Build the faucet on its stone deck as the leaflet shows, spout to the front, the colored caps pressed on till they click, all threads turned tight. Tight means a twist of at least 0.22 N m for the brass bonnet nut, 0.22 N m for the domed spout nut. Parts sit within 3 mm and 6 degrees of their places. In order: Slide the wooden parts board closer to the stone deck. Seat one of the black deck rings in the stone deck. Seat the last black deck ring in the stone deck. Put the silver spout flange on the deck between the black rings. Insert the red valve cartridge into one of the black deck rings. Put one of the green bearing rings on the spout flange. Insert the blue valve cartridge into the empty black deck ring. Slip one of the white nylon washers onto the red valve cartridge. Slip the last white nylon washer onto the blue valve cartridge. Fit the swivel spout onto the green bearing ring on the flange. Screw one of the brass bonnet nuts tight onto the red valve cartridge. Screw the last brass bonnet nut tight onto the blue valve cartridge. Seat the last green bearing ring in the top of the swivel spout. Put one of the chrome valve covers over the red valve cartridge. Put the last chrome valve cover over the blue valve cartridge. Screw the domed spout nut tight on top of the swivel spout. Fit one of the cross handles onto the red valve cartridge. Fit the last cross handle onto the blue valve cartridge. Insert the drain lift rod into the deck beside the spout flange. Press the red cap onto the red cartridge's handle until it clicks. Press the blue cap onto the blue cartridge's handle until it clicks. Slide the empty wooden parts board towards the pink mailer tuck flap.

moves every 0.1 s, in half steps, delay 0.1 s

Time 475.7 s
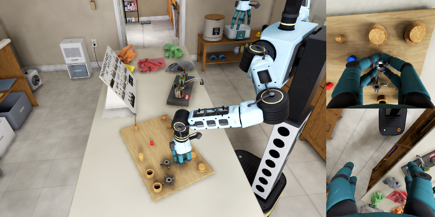C537 R608599584500600500430500429112t519434631i519566631m481566631r481434631e684551589 L508684401500600500538500407000t520507630i519491630m481487631r481513631e580605389

L502474506r500491497
L503450516
L506438547
L508442582e497494500
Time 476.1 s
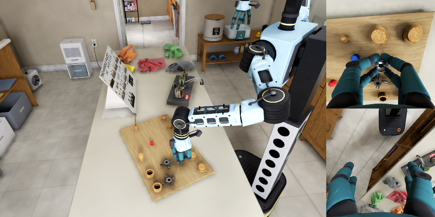C537 R608599584500600500430500429112t519434631i519566631m481566631r481434631e684551589 L508680402500600500538500408000t520507630i519491630m481487631r481513631e580604388

L511452616500498500500t499496498i500509496m500510496r500490496
L512462636t499495498i500510496m500511496r500488496
L513466646500498500500t499494498i500511495m500512495r500487495
L515470652e434500511
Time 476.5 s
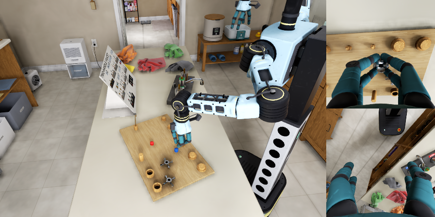C537 R608599584500600500430500429112t519434631i519566631m481566631r481434631e684550589 L509673417500600500539500408000t520507630i519491630m481488631r481513631e579603388

L516470653e422502516
L515470652502498499500e411504522
L515470652e399504532
L514468653
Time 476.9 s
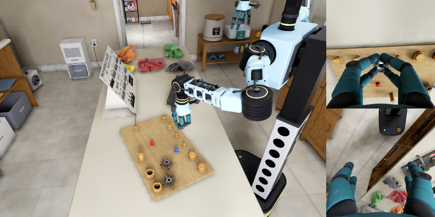C537 R608599584500600500430500429112t519434631i519566631m481566631r481434631e684551589 L511668443500600499539499408000t520507630i519491630m481488631r481513631e567603390

L515470652
L515468652501498502500
L515470652
L516468653
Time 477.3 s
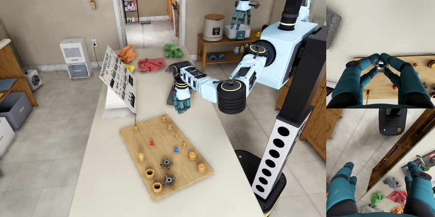C537 R608599584500600500430500429112t519434631i519566631m481566631r481434631e684551589 L512664464500600499540499408000t520507630i519491630m481488631r481513631e549601398

L516468653503498500500
L516468653
L514470653
L514470653503498500500e422462641
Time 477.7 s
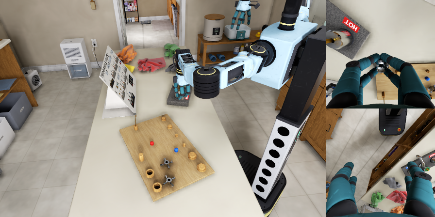C537 R608599584500600500430500429112t519434631i519566631m481566631r481434631e684551589 L514659491500600499541499409000t520506630i519491630m481488631r481513631e531597414

L515470655
L515468655
L515468652
L515468652501498502500
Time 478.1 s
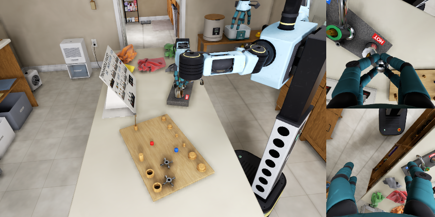C537 R608599584500600500430500429112t519434631i519566631m481566631r481434631e684550589 L516654515500600499542499409000t520506630i519491630m481488631r481513631e519591436

L514470647e493476650
L515478639
L512502610503498500500
L509526579
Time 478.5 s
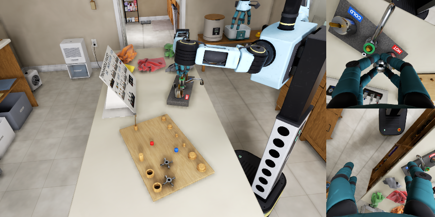C537 R608599584500600500430500429112t519434631i519566631m481566631r481434631e684551589 L518651535500600499543499410000t520506630i519491630m481488631r481513631e517588460

L505536543
L503532519
L500520506
L500512500
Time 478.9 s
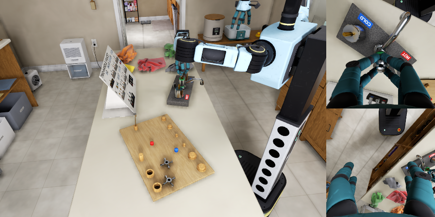C537 R608599584500600500430500429112t519434631i519566631m481566631r481434631e684551589 L519656545500600499543499410000t520506630i519491630m481488631r481513631e518589469

hold
hold
hold
hold
hold
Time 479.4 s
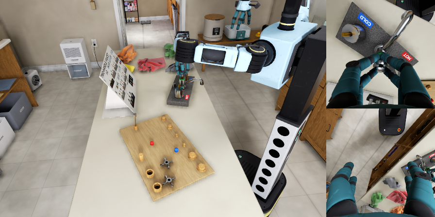C537 R608599584500600500430500429112t519434631i519566631m481566631r481434631e684551589 L519657546500600500543500410000t520506630i519491630m481488631r481513631e518590470

hold
L502498496
hold
hold
L500498497
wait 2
L500506497
L500512497
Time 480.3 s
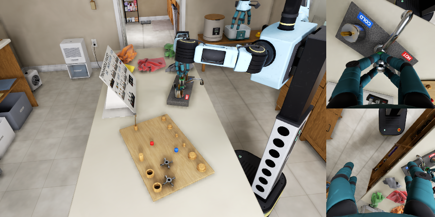C537 R608599584500600500430500429112t519434631i519566631m481566631r481434631e684551589 L518657545500600500543500410000t520506630i519491630m481488631r481513631e517590469

L500520497
L500522497
hold
L502510499
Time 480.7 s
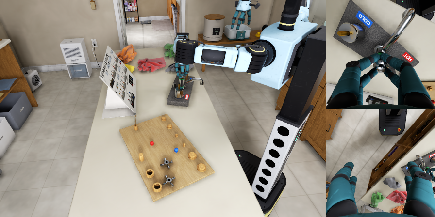C537 R608599584500600500430500429112t519434631i519566631m481566631r481434631e684551589 L518659545500600500543500410000t520506630i519491630m481488631r481513631e517591469

hold
hold
hold
L502500499
